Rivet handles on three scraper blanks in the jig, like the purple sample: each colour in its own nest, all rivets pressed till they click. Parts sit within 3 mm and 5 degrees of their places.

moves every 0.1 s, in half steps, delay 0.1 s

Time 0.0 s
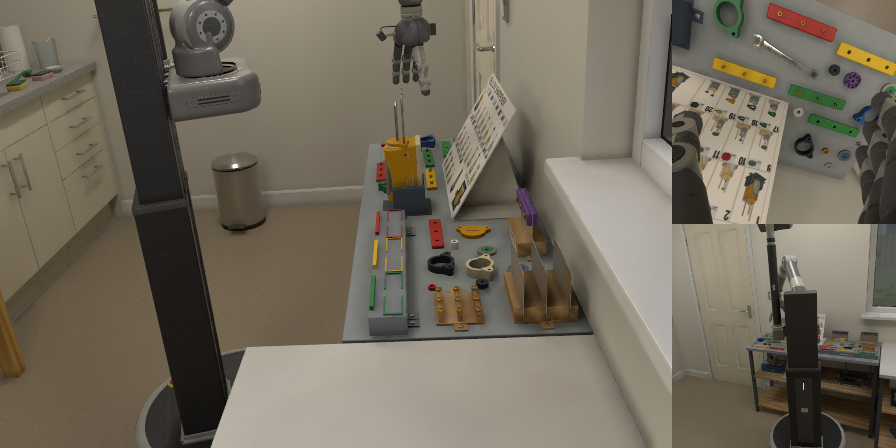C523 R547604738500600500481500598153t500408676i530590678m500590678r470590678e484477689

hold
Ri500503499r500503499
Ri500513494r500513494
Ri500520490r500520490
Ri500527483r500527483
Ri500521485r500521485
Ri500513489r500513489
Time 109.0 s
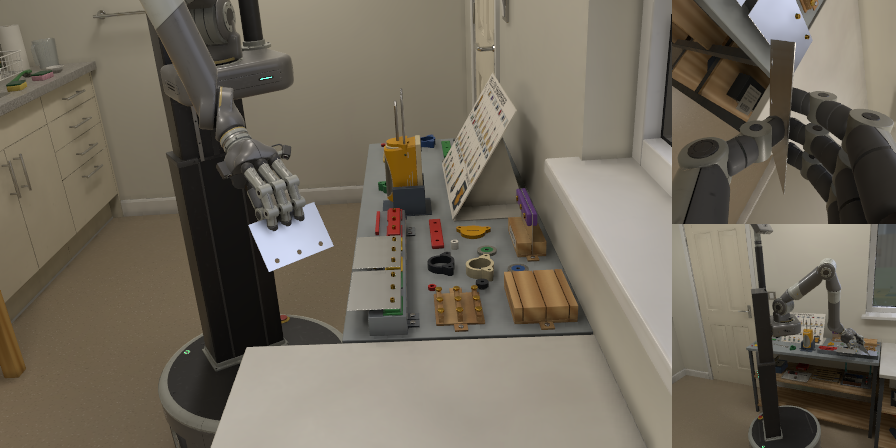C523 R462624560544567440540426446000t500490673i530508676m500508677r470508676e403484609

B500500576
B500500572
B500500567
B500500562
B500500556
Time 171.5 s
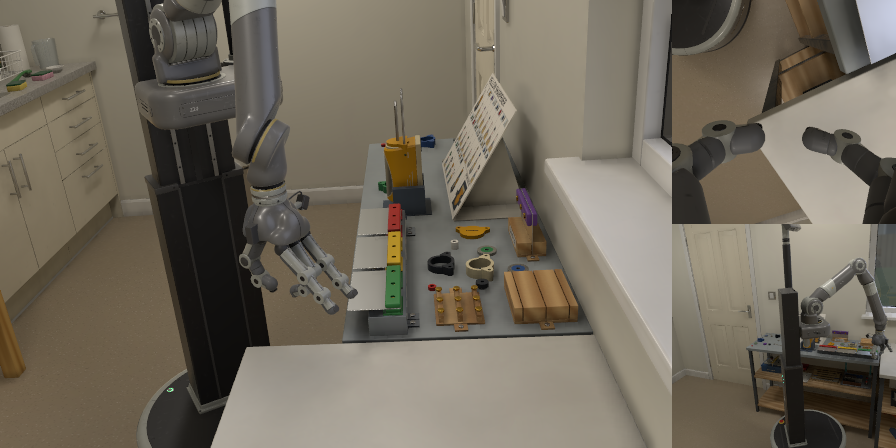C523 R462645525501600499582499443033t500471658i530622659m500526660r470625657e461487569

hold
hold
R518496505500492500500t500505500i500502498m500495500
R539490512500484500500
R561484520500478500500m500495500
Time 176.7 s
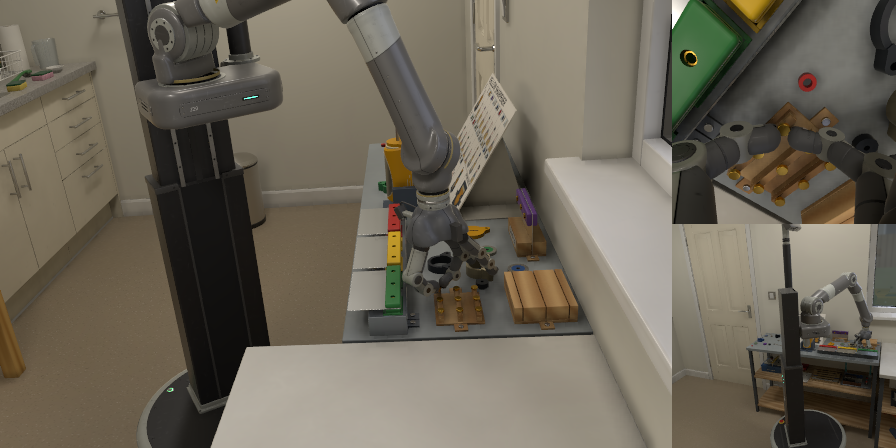C523 R534663548502600501582498558006t500485658i530617664m500513660r470615665e492511584

R499456514500518502500i500492505m500495498r500493505e504464532
R500454524500526502500
R500454530500532500500i500496502r500496502
R496460530500534500500i500495503r500499500
R496464530500536502500i500495503r500499500
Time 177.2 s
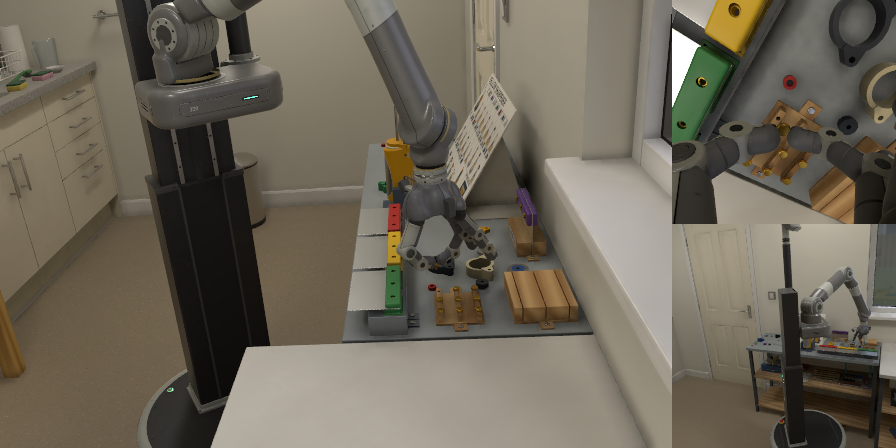C523 R534651553502600501592498540006t500484658i530606671m500513660r470606671e492501591

R498466534500536502500r500497501
R499466540500534502500
R495466542500534502500r500496502
R491466553502534500500
R490464563502536500500
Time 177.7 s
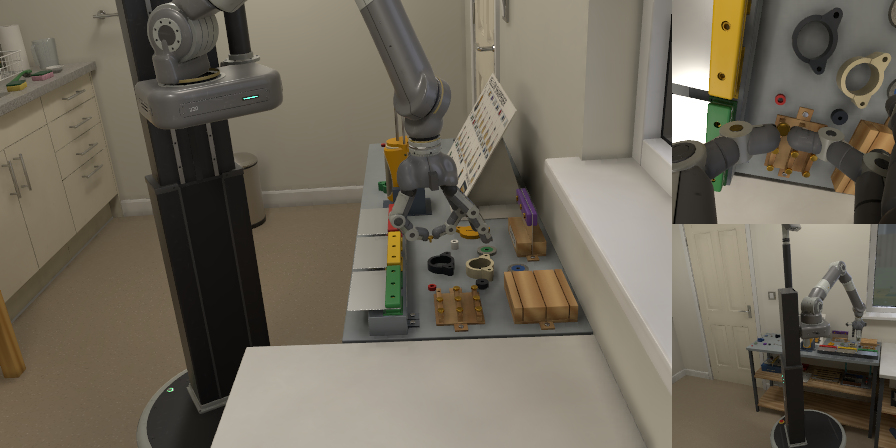C523 R533641563501600500600499507006t500484658i530601674m500513660r470601673e492491604

R489468575500536502500
R488478587500534502500e499470578
R486490591500534502500
R484500589500534502500
R484510587500534500500
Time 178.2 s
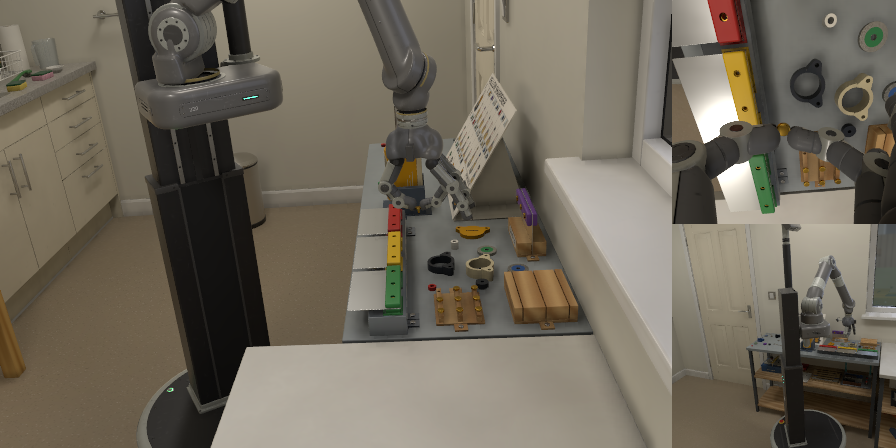C523 R529634585501600500596499472006t500484658i530601674m500513660r470600674e490482622

R483518585500534502500
R483522585502536502500
R485524585502536500500
R483526583500534500500
R483528583500534500500e506516564
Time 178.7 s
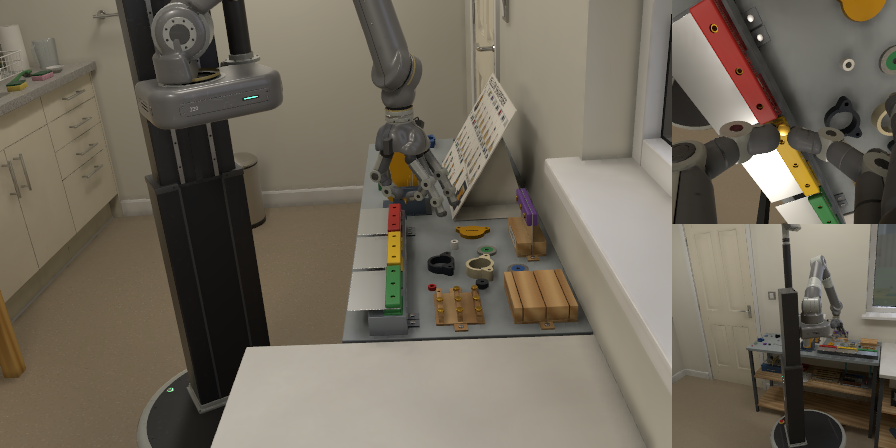C523 R525639609501600500581499441006t500484658i530601674m500513660r470600674e491481638

R485530583500534500500
R485530579500532500500
R486528565502528500500
R491524547502520500500
R494518526500510500500
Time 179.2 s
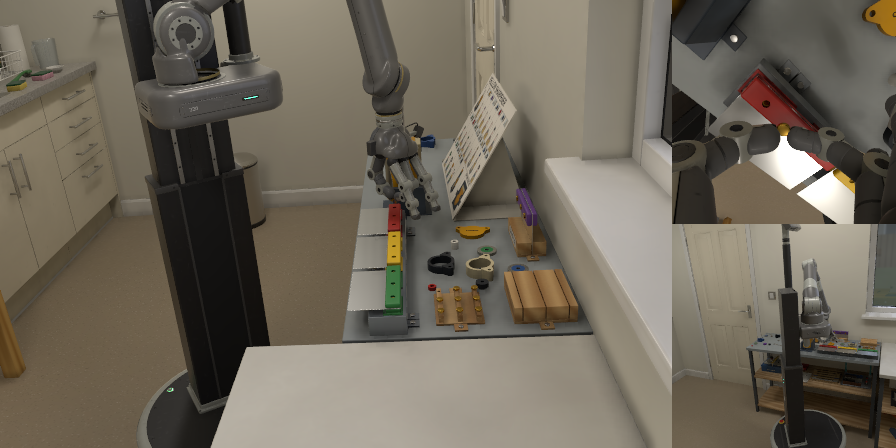C523 R520647630500600500558499419006t500484658i530601674m500513660r470600674e492486653

R497508512500504500500
hold
hold
R502510502
R504518506
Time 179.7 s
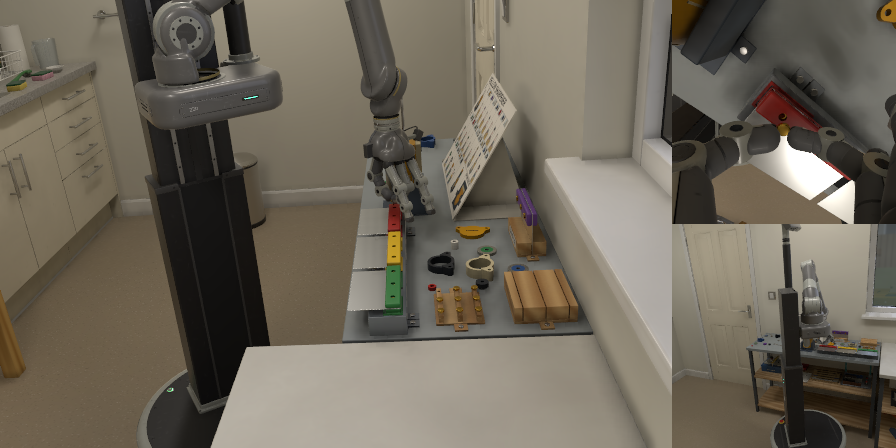C523 R520650634500600499554499416006t500484658i530601674m500513660r470600674e493488656

R502516504
R500510500
hold
hold
R500500500
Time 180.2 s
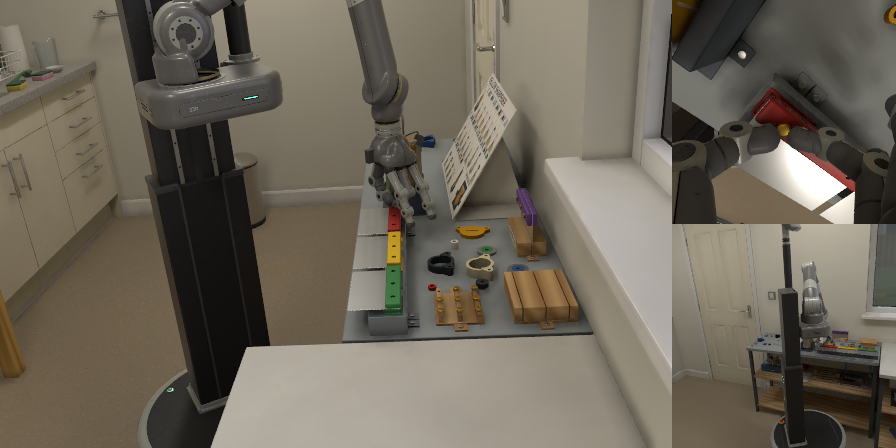C523 R520653635500600500554500416006t500484658i530601674m500513660r470600674e495490655

hold
hold
R500500500
R500502500m500496498
Rt500501499m500499499
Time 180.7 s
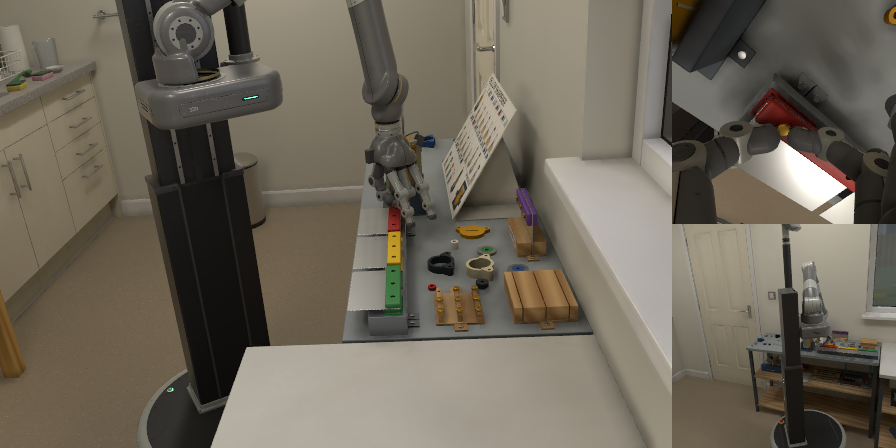C523 R520653635500600500554500416006t500484658i530601674m500513660r470600674e495490655

Rt500499500m500501500
Rt500497500m500502500
Rt500496500m500504500
Rt500496500i500511494m500504500r500511494
Ri500516490r500518489
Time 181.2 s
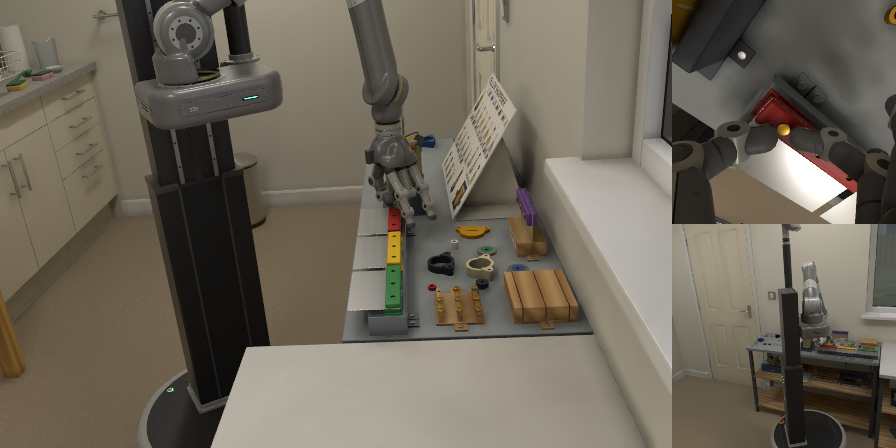C523 R520653635500600500554500416011t500482658i530602673m500516660r470600674e495491655

Ri500517488r500518488
R500498500i500511491r500513490
R500490500i500508493r500508493
R500482498r500505496
R501476484500494500500
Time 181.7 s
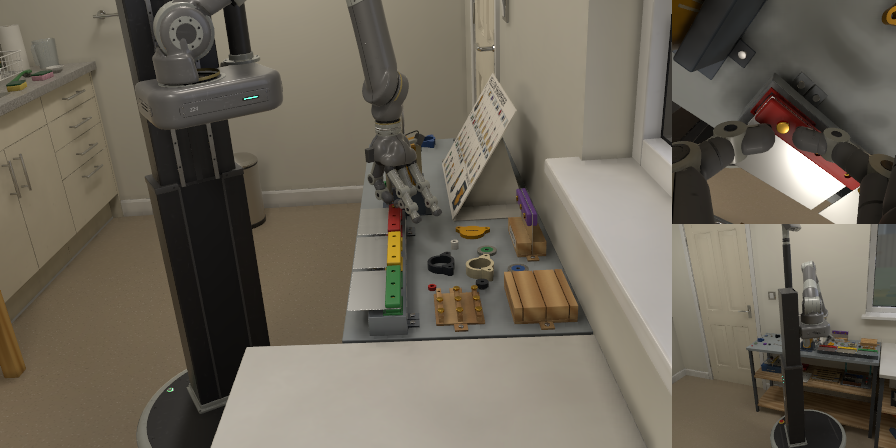C523 R520652635500600500554499416015t500480658i530620662m500518660r470622659e495490655

R504472466500486500500i500505496r500501499
R506470441500476500500
R509468425500468500500
R509468419500464500500r500501499
R511470417500464500500
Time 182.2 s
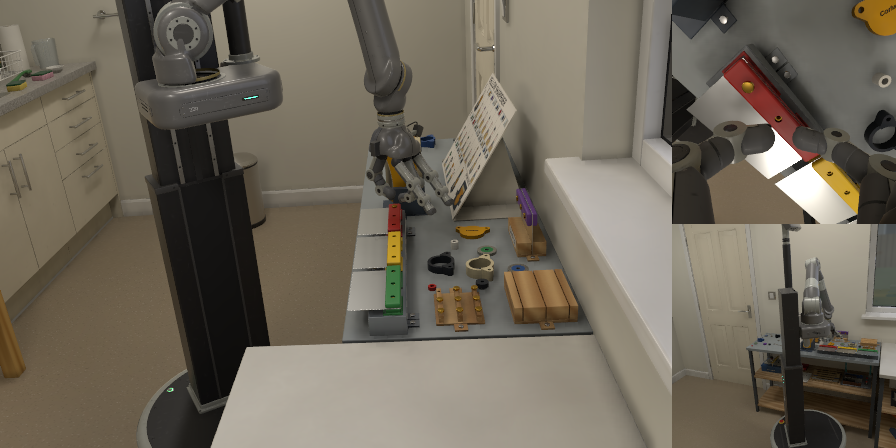C523 R522645623501600499568499427015t500480658i530624658m500518660r470624658e492484647

R511472415500464500500e495488448
R511474415500464500500
R511476417500464500500
R511478415500466500500
R510480413498466500500
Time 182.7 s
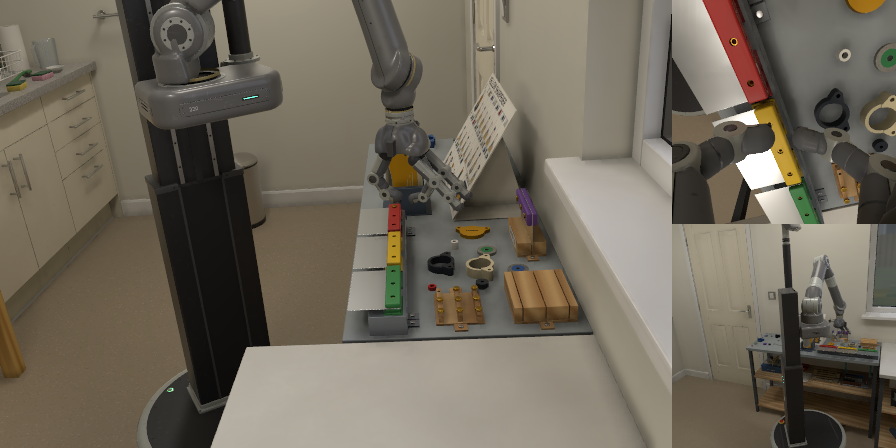C523 R525636597501600500591499458015t500480658i530625657m500518660r470624657e490480631

R511484415498464500500
R511488417500464500500
R511494415500464500500
R510502413500466500500
R510512413500466498500e500528438
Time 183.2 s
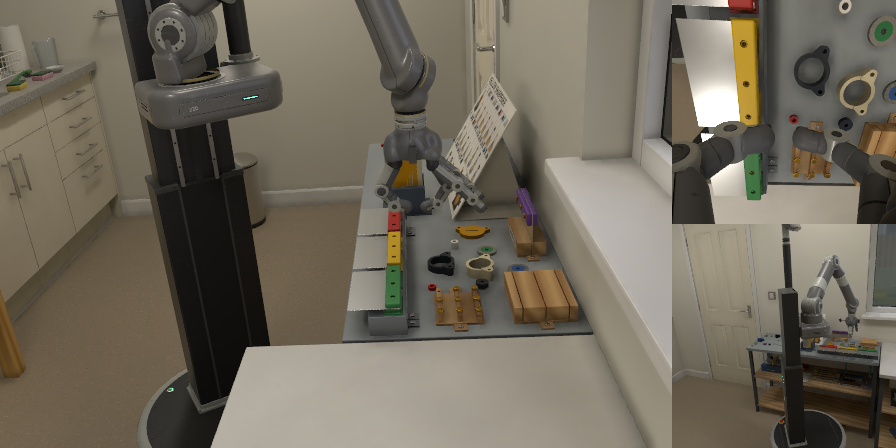C523 R528633573501600500600499493015t500480658i530625657m500518660r470624657e488482614

R510526411500464498500
R511542415500464500500
R509548425500464500500
R508546437500464498500
R505538452498466496500
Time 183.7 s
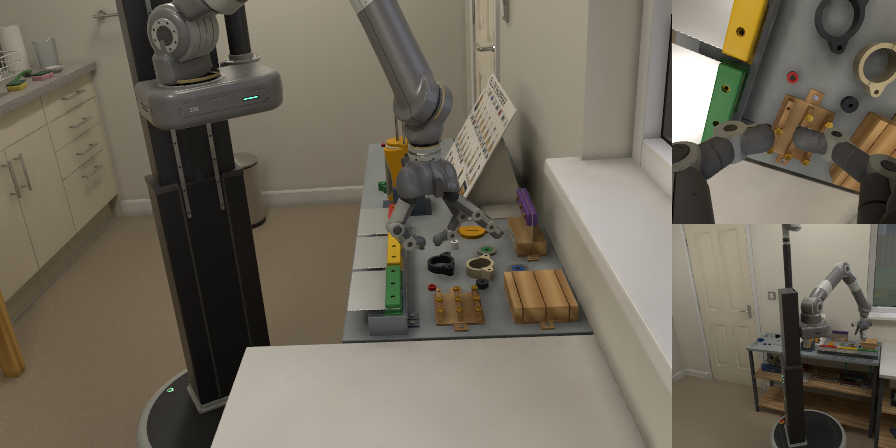C523 R531643551500600501596499528015t500480658i530625657m500518660r470624657e490494595

R504534462498466498500
R504532472500464498500
R505530478500464498500
R503528482500464498500
R503528486500464500500
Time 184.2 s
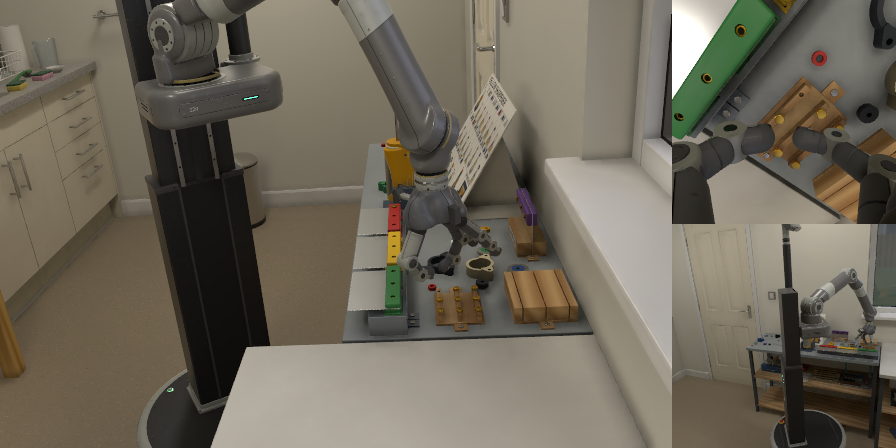C523 R532652542501600501583498556015t500480658i530625657m500518660r470624657e488504583

R501534486498468500500
R501538488498472498500
R499538492500482498500
R500532496500492500500
R500518498
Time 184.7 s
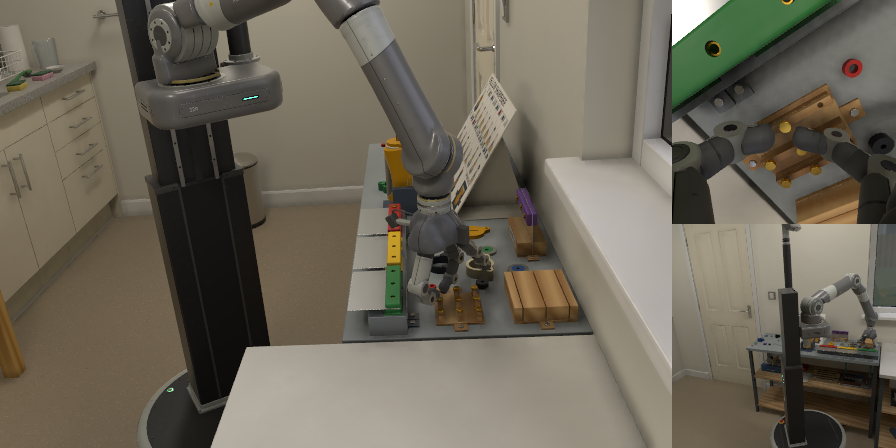C523 R533662539501600502564498577015t500480658i530625657m500518660r470624657e488513577

R500506500
R500500500500500498500
hold
hold
hold
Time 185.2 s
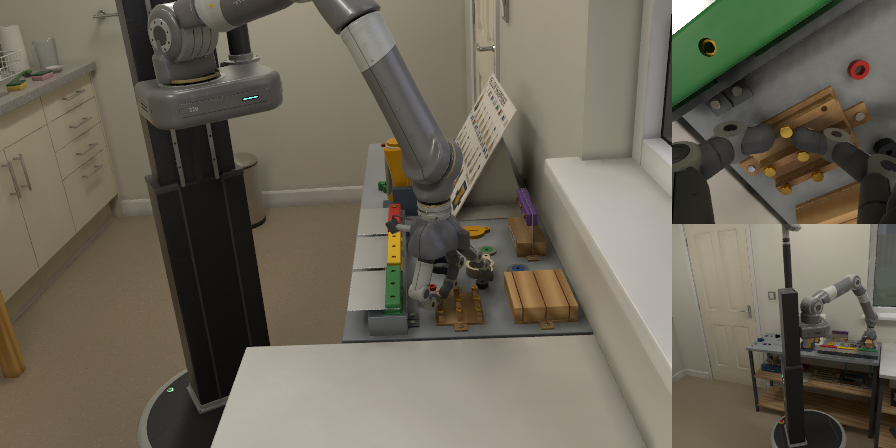C523 R533664538501600501563498578015t500480658i530625657m500518660r470624657e488515576

hold
Rt500505500m500495500
hold
Rt500505500m500495500
Rt500504500m500501500
Rt500504500m500501500
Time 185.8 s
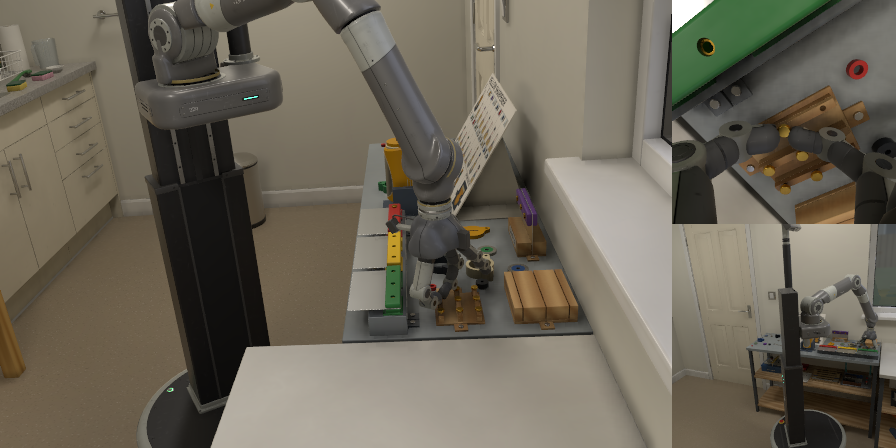C523 R533664539501600501563498578007t500484658i530625657m500514660r470624657e488515576

Rt500499499m500497499
Rt500500498i500496503m500493497r500495504
R500500500i500493506r500493506
R500496498t500502498i500493506r500492506
R500488498i500492506m500496499r500492506e505492510
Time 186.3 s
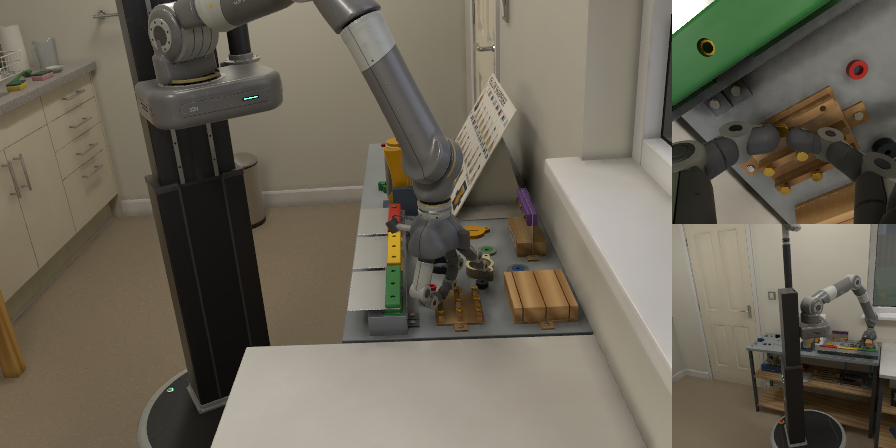C523 R533664539501600502563498578006t500484658i530621660m500512659r470621660e488515576

R498476504i500492506r500492506e503480514
R497464516t500503498i500492506r500492505e497466512
R494456536500502500500i500492505r500492505
R490452565500504502500r500492505
R490456587500506502500r500493504
